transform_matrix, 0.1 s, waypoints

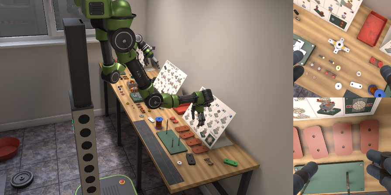R 598 -155 185, 4 2 -100, 2 -100 -2, 68, tips 0 -43 145, 12 42 147, -12 42 147. L 476 368 402, 41 12 -90, 41 -91 6, 108, tips 0 63 145, 12 -62 147, -12 -62 147. Base. Camera -198 -1322 1074, 31 83 -47, 94 -34 3
right matrix: 0.999 0.015 0.038 0.598 0.014 -1.000 0.017 -0.155 0.038 -0.016 -0.999 0.185; gripper: 0.068; thumb: 0.000 -0.043 0.145; index: 0.012 0.042 0.147; middle: -0.012 0.042 0.147
left matrix: 0.815 0.409 0.410 0.476 0.394 -0.911 0.125 0.368 0.424 0.060 -0.904 0.402; gripper: 0.108; thumb: 0.000 0.063 0.145; index: 0.012 -0.062 0.147; middle: -0.012 -0.062 0.147
base: 0.000 0.000 0.000

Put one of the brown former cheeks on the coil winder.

right matrix: 1.000 0.017 0.016 0.598 0.017 -1.000 0.021 -0.153 0.016 -0.021 -1.000 0.167; thumb: 0.000 -0.044 0.145
left matrix: 0.815 0.410 0.410 0.476 0.394 -0.910 0.127 0.368 0.425 0.058 -0.903 0.403; thumb: 0.000 0.064 0.146
